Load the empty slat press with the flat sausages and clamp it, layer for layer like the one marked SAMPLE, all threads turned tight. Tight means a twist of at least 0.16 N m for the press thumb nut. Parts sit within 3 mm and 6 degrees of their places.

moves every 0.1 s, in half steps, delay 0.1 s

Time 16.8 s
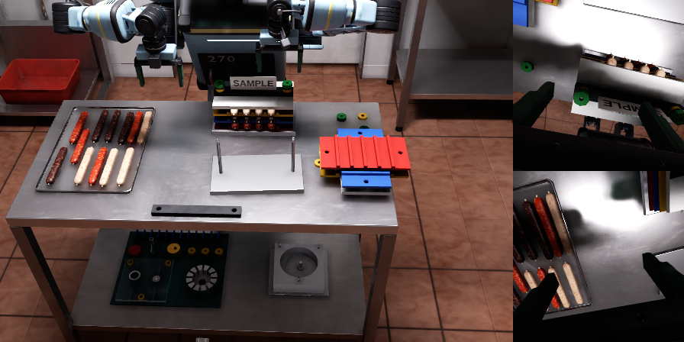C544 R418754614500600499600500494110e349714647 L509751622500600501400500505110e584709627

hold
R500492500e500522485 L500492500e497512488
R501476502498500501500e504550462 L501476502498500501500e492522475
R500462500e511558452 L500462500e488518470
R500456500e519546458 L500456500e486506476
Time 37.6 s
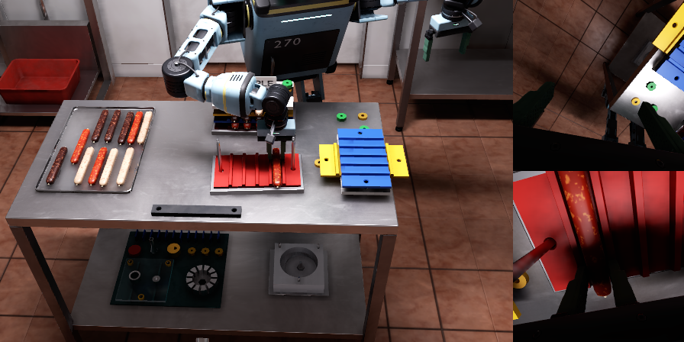C544 R504798578500600500400500500028e434744609 L632741620500600500404500471110e665714684

R477448503
R432466508
R395484513500500500504
R374494515
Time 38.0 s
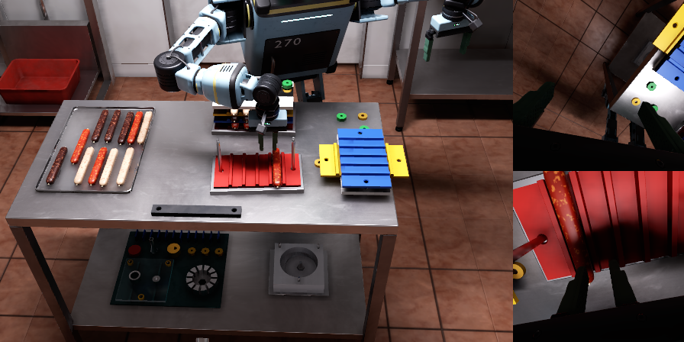C544 R495791579500600499400500500029e428740611 L633741620500600500404500471110e665714684

R370498516e401488571
R370500516e410486576
R372500514
R370500514
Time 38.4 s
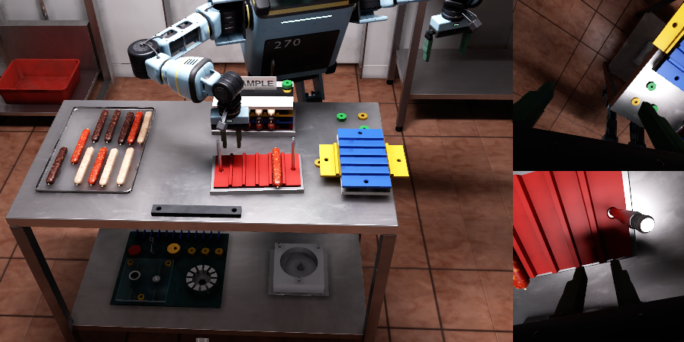C544 R464790583500600499400500500032e403738630 L632741620500600500404500471110e665714683

R370502514
R372504514502502499500
R371504512
R371502512
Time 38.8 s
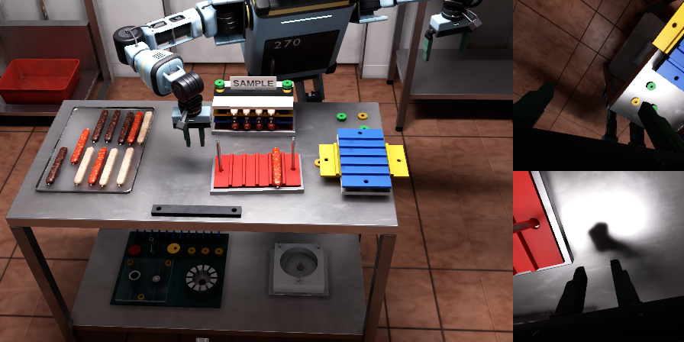C544 R435791586500600500400500501032e391737649 L632741620500600500404500471110e665714684

R371502512
R371504512
R368504511498502501500
R369502508498504501500
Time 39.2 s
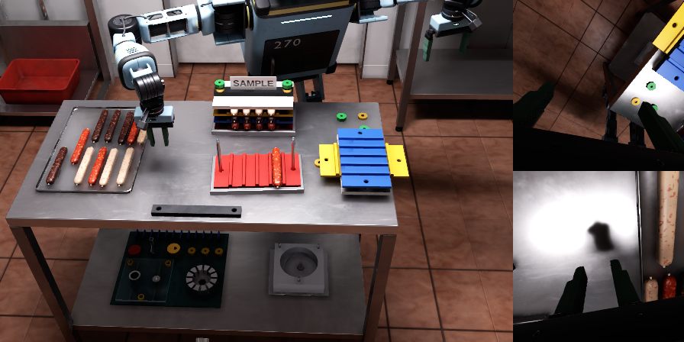C544 R407791588501600500400501502032e385735662 L632741620500600500404500471110e665714684

R369502506
R370502505501504502500
R370502504501504502500
R368504504
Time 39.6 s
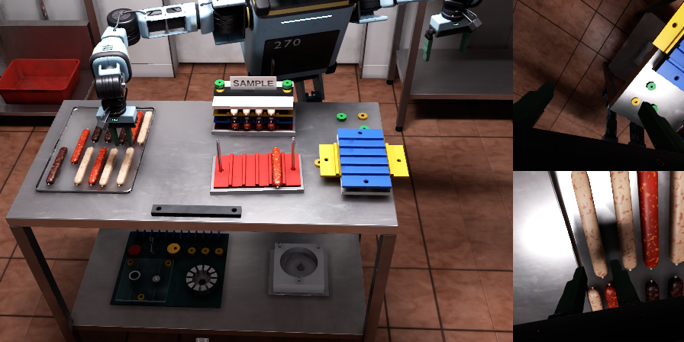C544 R379792590500600500400500505032e384734666 L632741620500600500404500471110e665714684

R372506503500502500500
R378508502
R392508501499500503500
R411506500
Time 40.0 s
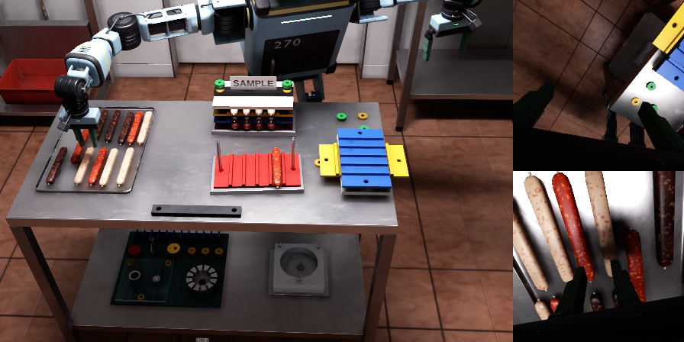C544 R352793591501600500400501506032e386735660 L632741620500600500404500471110e665714684

R440504496
R470502495
hold
hold
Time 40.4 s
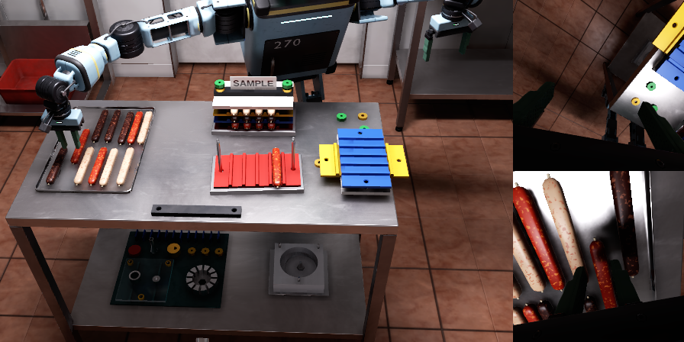C544 R344794591500600500400500506032e388737654 L632741620500600500404500471110e665714683

hold
hold
R501518508500502500497
R500538517
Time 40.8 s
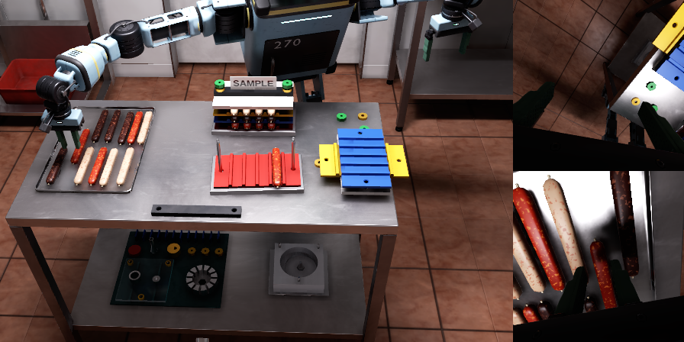C544 R344794590500600499400500506032e388737654 L632741620500600500404500471110e665714683

R499546518
R499542513500500500497
R500536506
R502530504500500500497
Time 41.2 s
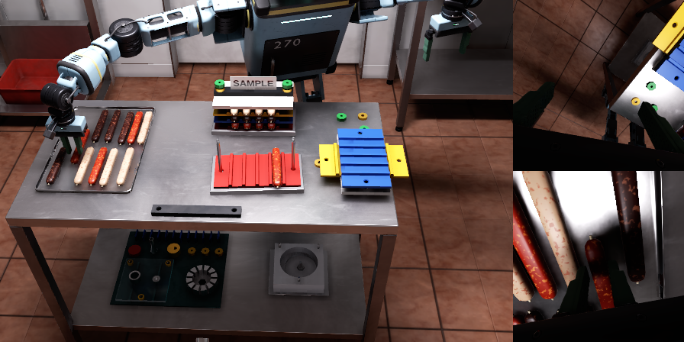C544 R344804594500600500400500506026e387738657 L632741620500600500404500471110e665714683

R500518500
R500510500502500499497
hold
hold
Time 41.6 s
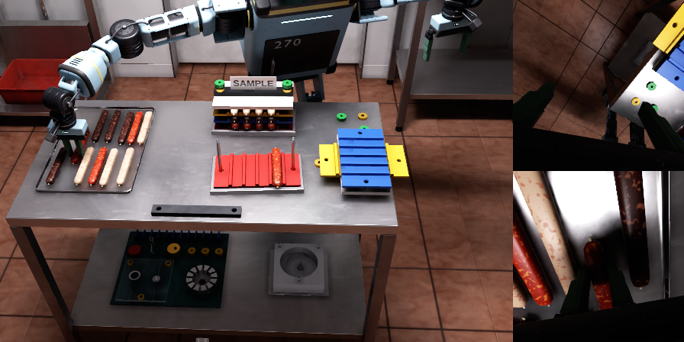C544 R344806594500600500400500507023e388739656 L632741620500600500404500471110e665714683

R499506498500500500500
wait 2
R499502498
R499482498
R506458498
R534438499
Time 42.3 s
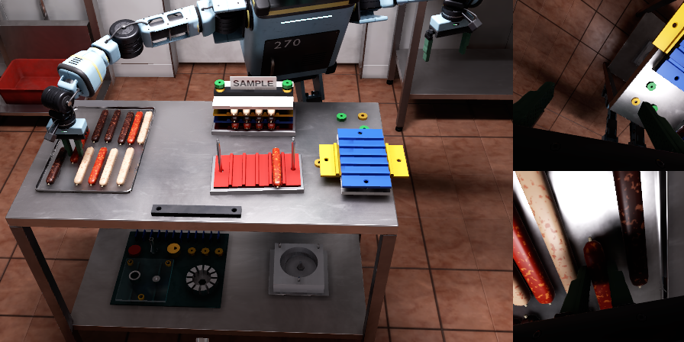C544 R344802594500600500400500506023e387738657 L632741620500600500404500471110e665714683

R568430498
R596434497
R611440498
R620446497
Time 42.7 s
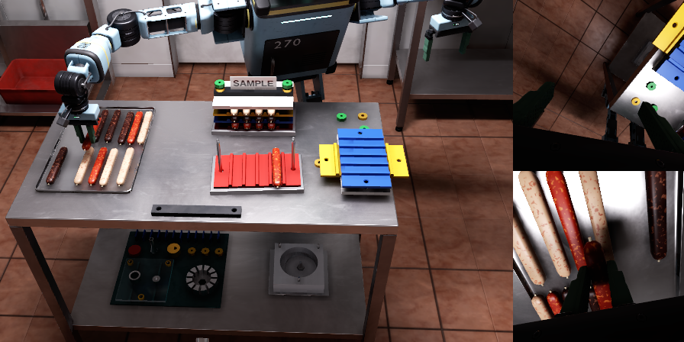C544 R363788593499600500400499506023e384732667 L632741620500600500404500471110e665714683

R624450497
R625454499501498497500
R626458501
R629460499
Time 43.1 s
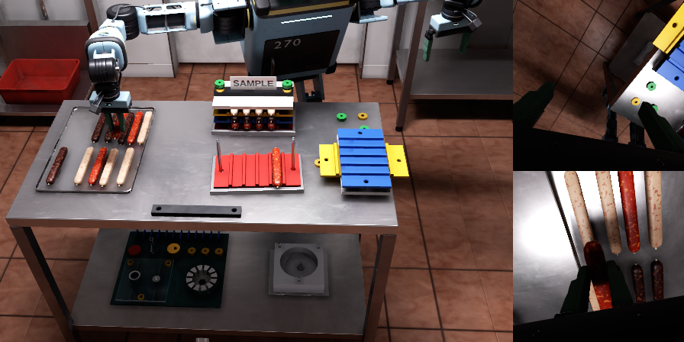C544 R389778593500600500400500506023e384731670 L632741620500600500404500471110e665714683

R629464499500498500500
R631470498
R633474498502498499500
R634478495501498497500
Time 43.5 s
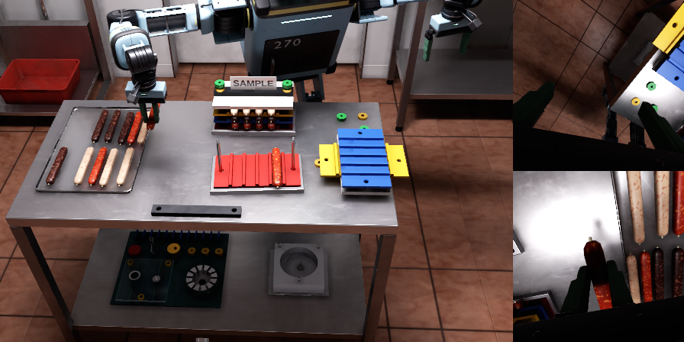C544 R417771593499600500400499505023e386733661 L632741620500600500404500471110e665714683

R633484491501496497500e527514422
R631490488e536510414
R629496482500498500500
R628510476
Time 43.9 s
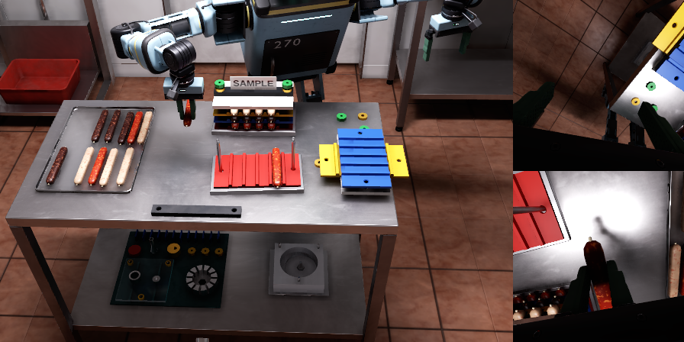C544 R445769590500600500400500503023e394736643 L632741620500600500404500471110e665714683

R626516464500498500500
R617528452
R610538442
R601546429499498498500
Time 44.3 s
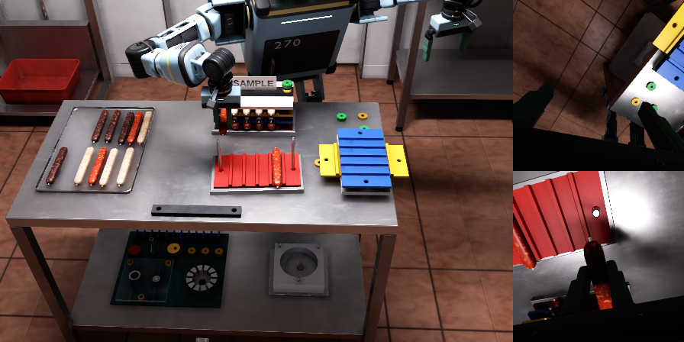C544 R471774580499600500400499502023e411741623 L632741620500600500404500471110e665714683

R589552422
R580558416e588516445
R570558413
R553548424
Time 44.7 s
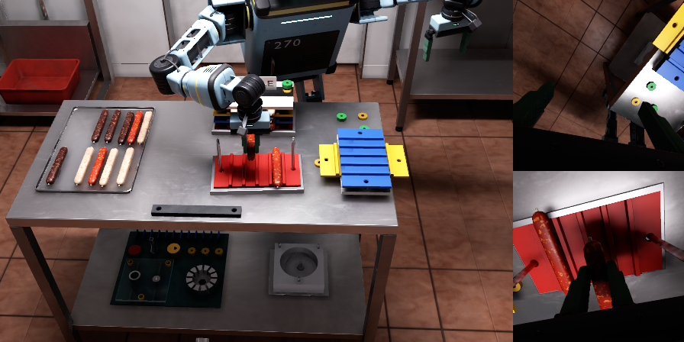C544 R487785565500600500400500501023e425744612 L632741620500600500404500471110e665714683

R536538444
R516520470
hold
hold
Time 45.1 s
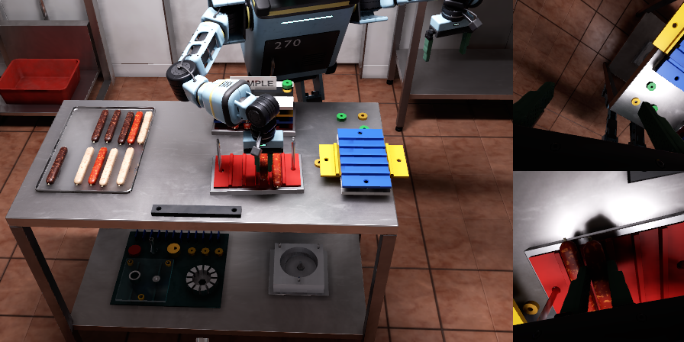C544 R494791555500600500400500501023e438746607 L632741620500600500404500471110e665714683

hold
hold
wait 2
R497498499
hold
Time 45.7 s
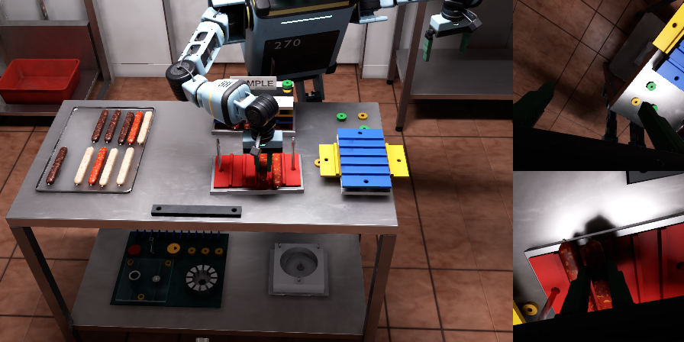C544 R494791555500600500400500501023e438746607 L632741620500600500404500471110e665714683

hold
R500500500
hold
R500510500
R501528502
R502540504
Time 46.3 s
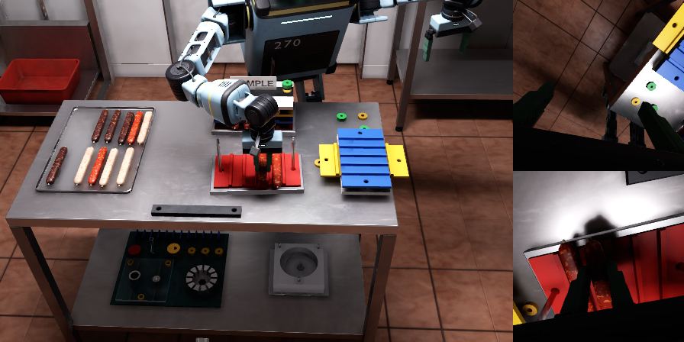C544 R494792555500600500400500501023e438747607 L632741620500600500404500471110e665714683

R502538504
R501526502
R500512500
R500502500500500500505
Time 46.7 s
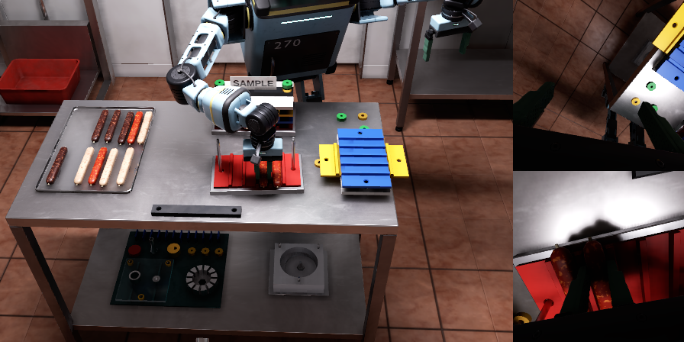C544 R494799556500600500400500501023e437750608 L632741620500600500404500471110e665714683

hold
hold
R500500500
R500484500
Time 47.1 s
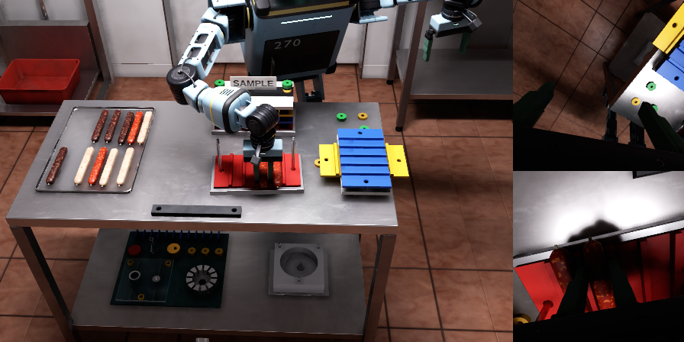C544 R494799556500600500400500501028e437750608 L632741620500600500404500471110e665714683

R500458500
R476444499
R434452497
R396468495502500499504
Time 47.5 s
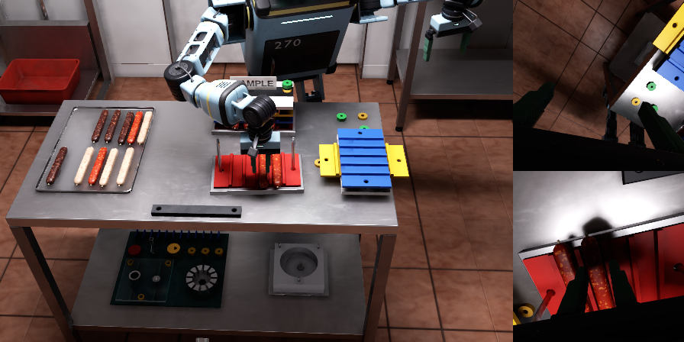C544 R490791555500600500400500501028e436747608 L633741620500600500404500471110e665714683

R377478496
R371482496
R372486498
R370488499
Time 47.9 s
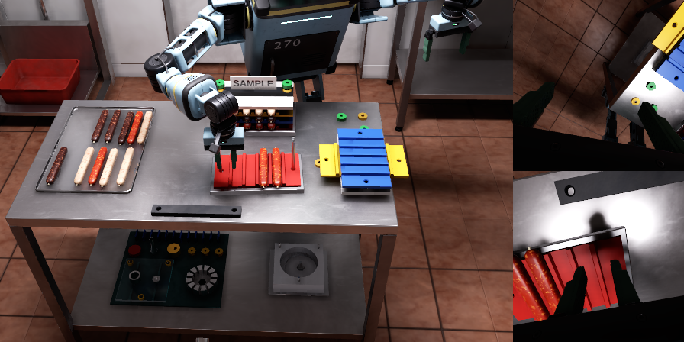C544 R464786555500600500400500501032e421744615 L632741620500600500404500471110e665714683

R368492500501502502500
R367494502
R368498504500502500500
R369502508
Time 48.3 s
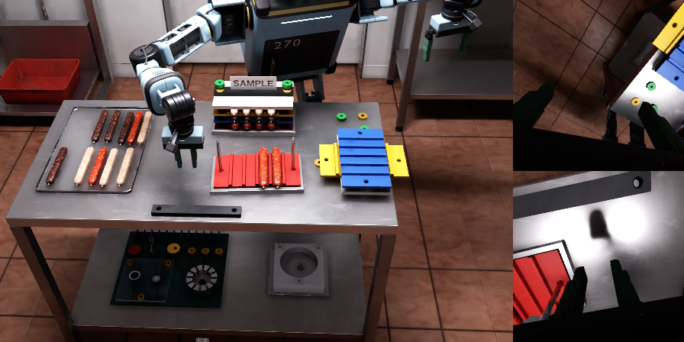C544 R435784555500600500400500502032e409742624 L632741620500600500404500471110e665714683

R369508512500502500500
R371514518500504500500e466488540
R372520524
R374522525499504503500
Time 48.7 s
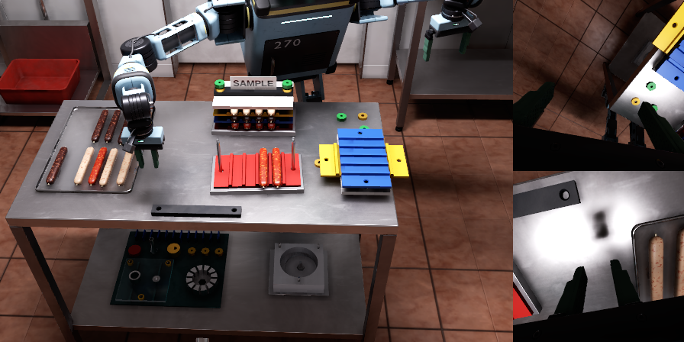C544 R407786558501600500400501504032e400740633 L632741620500600500404500471110e665714683

R374522525
R373518522500502500500
R370518521500502500500
R386516518
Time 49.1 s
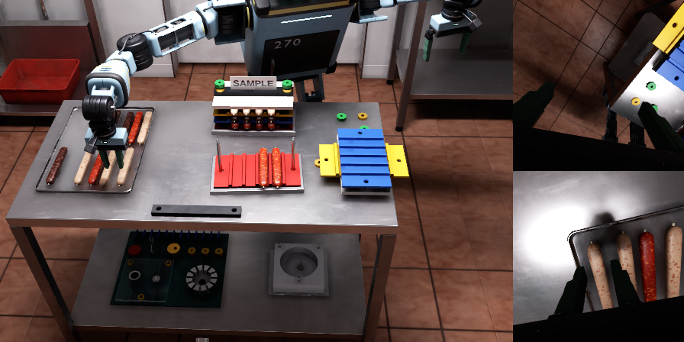C544 R376792564501600500400501506032e397740638 L632741620500600500404500471110e665714684

R413514514
R445510509
R477504503
hold
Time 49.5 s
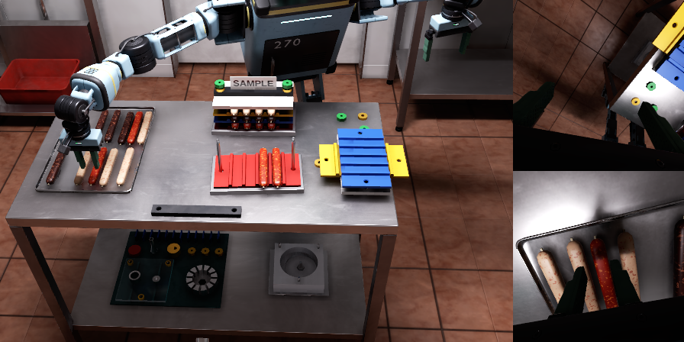C544 R363794567501600500400500506032e400740634 L632741620500600500404500471110e665714684

hold
hold
R499518509500500500497
R500538515
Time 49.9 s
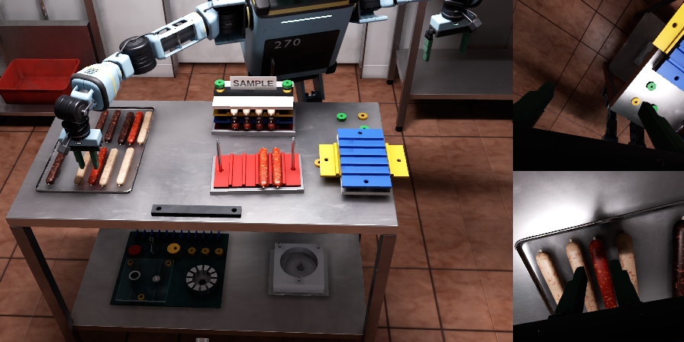C544 R363795567500600500400500506029e399741635 L632741620500600500404500471110e665714684

R500544515
R500540511
R500534506
R501530502500500500497
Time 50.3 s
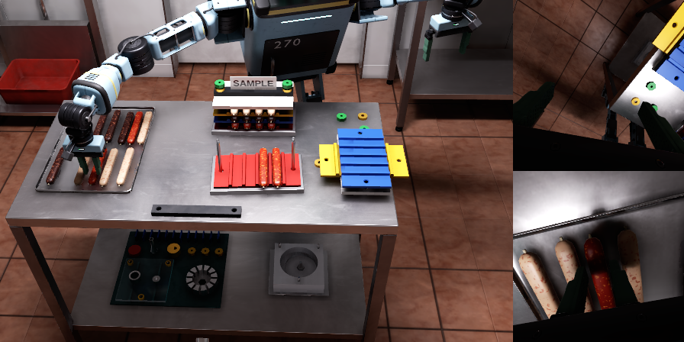C544 R363804570500600500400500506029e397744639 L632741620500600500404500471110e665714684

R500518500
R500508500500500500497
hold
R500502500500500500497
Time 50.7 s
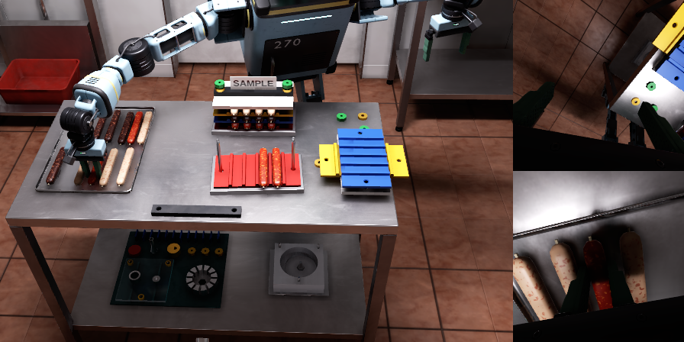C544 R363806570500600500400500506023e397744638 L632741620500600500404500471110e665714684

hold
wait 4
R500498500
R500478500
R504454498
